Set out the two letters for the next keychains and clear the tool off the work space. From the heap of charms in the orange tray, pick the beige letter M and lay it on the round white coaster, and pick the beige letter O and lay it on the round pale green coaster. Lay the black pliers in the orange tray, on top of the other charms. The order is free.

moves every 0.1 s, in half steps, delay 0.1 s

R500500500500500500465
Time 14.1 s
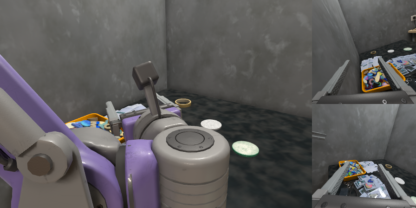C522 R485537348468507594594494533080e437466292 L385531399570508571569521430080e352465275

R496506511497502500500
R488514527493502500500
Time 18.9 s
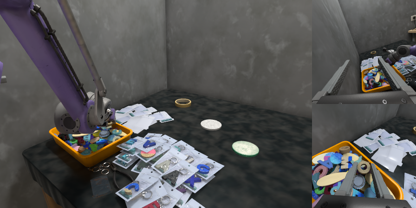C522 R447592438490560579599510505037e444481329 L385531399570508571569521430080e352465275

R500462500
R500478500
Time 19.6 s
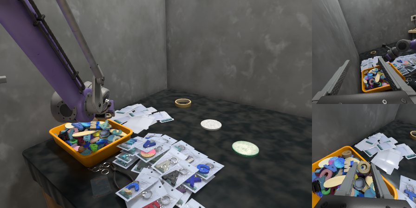C522 R447585438490560579599510505037e443477322 L385531399570508571569521430080e352465275

R575492484499508498500
R593492481497512500500
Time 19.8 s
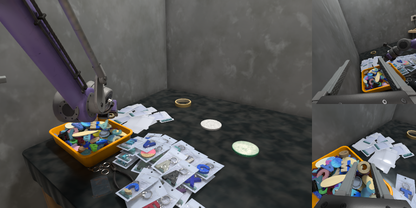C522 R452585436492560579600510502037e444476321 L385531399570508571569521430080e352465275

R604494479496514498500
R609494479498514497500
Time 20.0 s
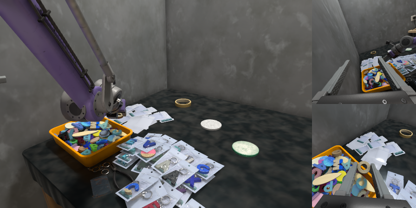C522 R462584434495561579600510498037e446476320 L385531399570508571569521430080e352465275

R608496477498514497500
R608498477498514497500
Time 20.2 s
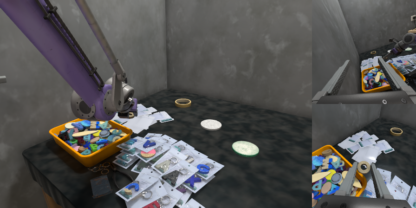C522 R473583432500562579599509493037e448475319 L385531399570508571569521430080e352465275

R608502477498514497500
R608504477498514497500
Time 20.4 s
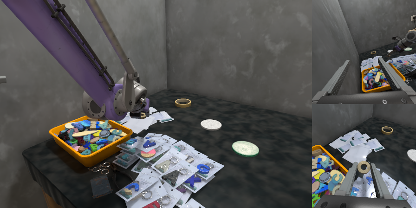C522 R482583430503562578599508489037e451475318 L385531399570508571569521430080e352465275

R608504477496514498500
R608506477496514498500
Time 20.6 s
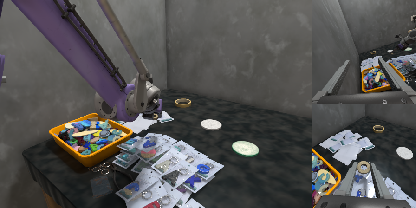C522 R497583426509563577598507483037e454476319 L385531399570508571569521430080e352465275

R608508477498514497500
R608510477498514497500
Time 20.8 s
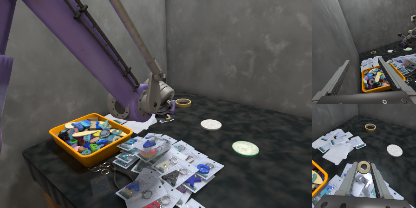C522 R508584424513564576597506478037e457477319 L385531399570508571569521430080e352465275

R608510477496514498500
R608512477496514498500
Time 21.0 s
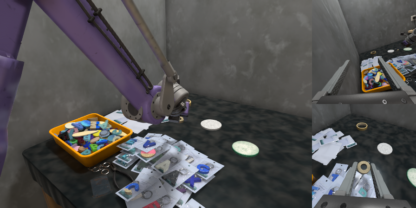C522 R520585421517565574596505473037e461479320 L385531399570508571569521430080e352465275

R608514477498514497500
R605516477498514497500
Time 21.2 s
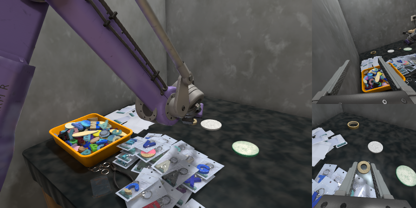C522 R532586418521566572595504468037e465481321 L385531399570508571569521430080e352465275

R605518477498514497500
R605522477498514497500
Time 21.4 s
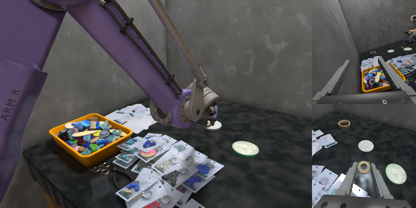C522 R543588416526566571593503464037e470483322 L385531399570508571569521430080e352465275

R605528477497514500500
R600536477497512500500
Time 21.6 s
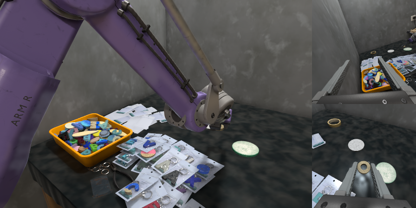C522 R554590413530566569591501459037e475486323 L385531399570508571569521430080e352465275

R586548481498508497500
R566556485499506498500
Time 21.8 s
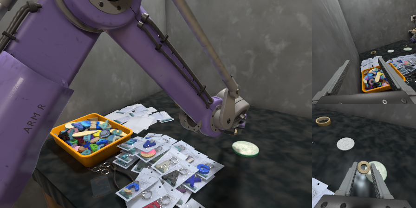C522 R565594410533567567589501455037e481491324 L385531399570508571569521430080e352465275

R543552491
R519542496
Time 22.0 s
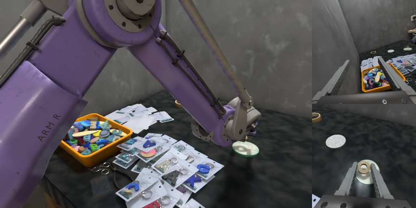C522 R573600408535567566588500453037e487496326 L385531399570508571569521430080e352465275

R506528498
R502516499
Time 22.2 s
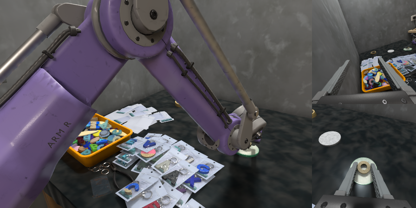C522 R575604408535567566588500453037e490500327 L385531399570508571569521430080e352465275

R500508500
hold
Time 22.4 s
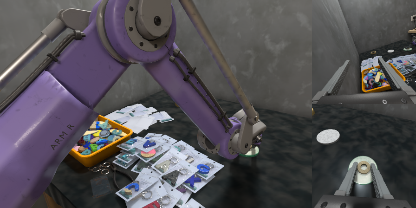C522 R576607408535567566588500453037e491501327 L385531399570508571569521430080e352465275

hold
hold
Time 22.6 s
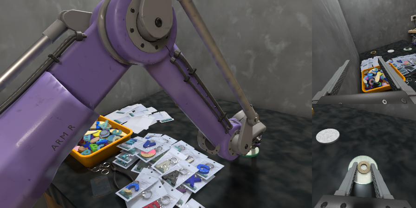C522 R576607408535567566588500453037e491502328 L385531399570508571569521430080e352465275

R500500500500500500510
hold
hold
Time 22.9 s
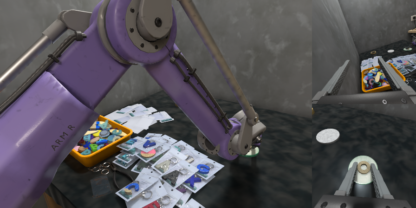C522 R576607408535567566588500453037e491502328 L385531399570508571569521430080e352465275

hold
R498490497
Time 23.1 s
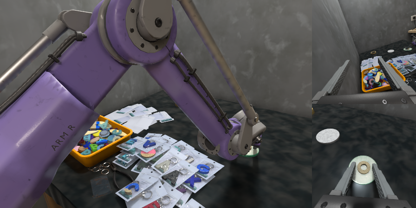C522 R576607408535567566588500453047e491502328 L385531399570508571569521430080e352465275

R494472492
R483448490500498500500
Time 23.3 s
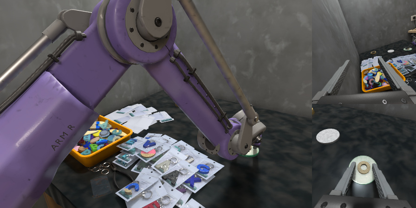C522 R576607408535567566588500453047e491501327 L385531399570508571569521430080e352465275

R467428490502492499500
R449424495502484499500
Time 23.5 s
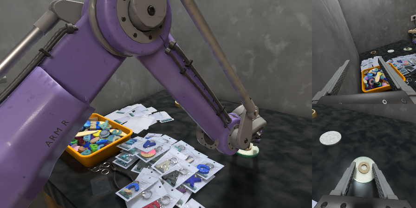C522 R574601407535567566588500453047e488497325 L385531399570508571569521430080e352465275

R434436505502474499500
R426452515503466498500
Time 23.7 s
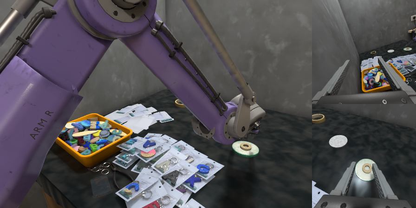C522 R569593406531567568591500458047e483491322 L385531399570508571569521430080e352465275

R427466519504462499500
R428474521504462499500
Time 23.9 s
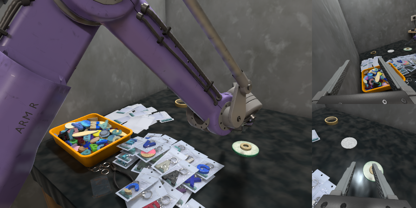C522 R561587407523566572595499469047e479487320 L385531399570508571569521430080e352465275

R428478521504462499500
R427482522504462499500
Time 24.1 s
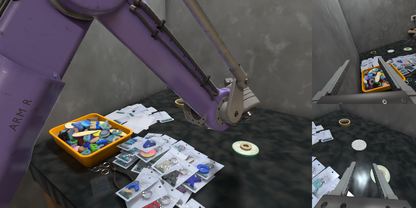C522 R553584410513565575599499483047e477485319 L385531399570508571569521430080e352465275

R425486523504462499500
R425488523504462499500
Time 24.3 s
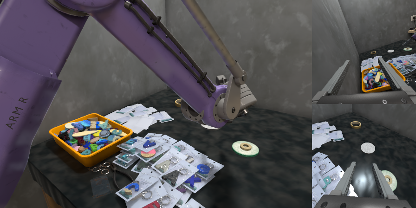C522 R545582412503563577600499497047e476484319 L385531399570508571569521430080e352465275

R425490523504462499500
R428492524504462499500
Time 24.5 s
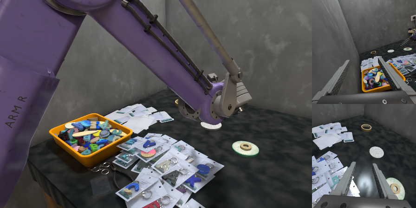C522 R537581415492562578599498511047e475484320 L385531399570508571569521430080e352465275

R428494524504462499500
R428494524504462499500
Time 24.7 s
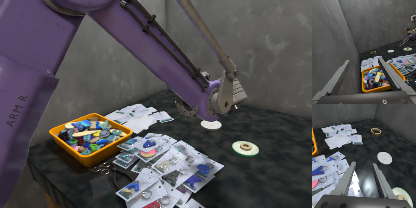C522 R529580418482561577597497525047e475485321 L385531399570508571569521430080e352465275

R427494522504462499500
R425496523503462500500
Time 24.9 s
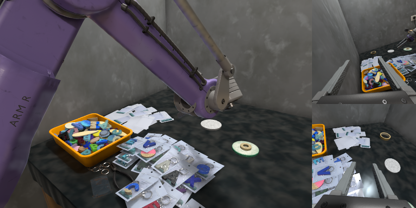C522 R523580420474560575594497535047e474485322 L385531399570508571569521430080e352465275

R427498522503462500500
R428498524504462499500
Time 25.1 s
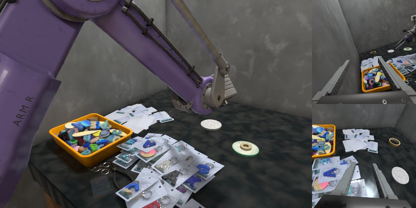C522 R513579423461559570586496551047e474486324 L385531399570508571569521430080e352465275

R428498524504462499500
R430500523503464498500
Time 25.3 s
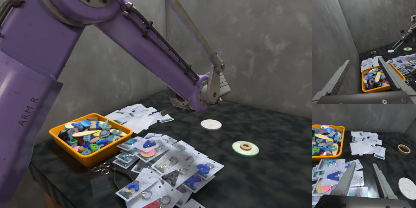C522 R507579425454559566580495560047e474488327 L385531399570508571569521430080e352465275

R428500521503464498500
R428500521504462499500
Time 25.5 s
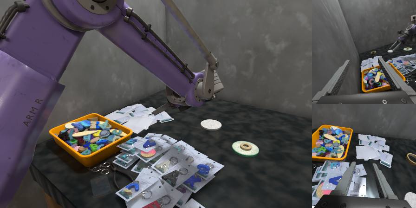C522 R498579428444558559568493573047e473490329 L385531399570508571569521430080e352465275

R430502520504462499500
R431502521504462499500
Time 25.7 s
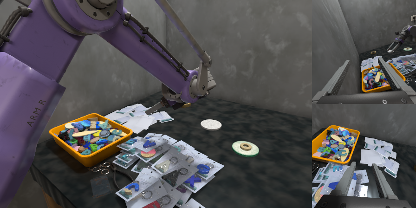C522 R490579431436558551557491582047e472492332 L385531399570508571569521430080e352465275

R431504521504462499500
R430504520503464500500
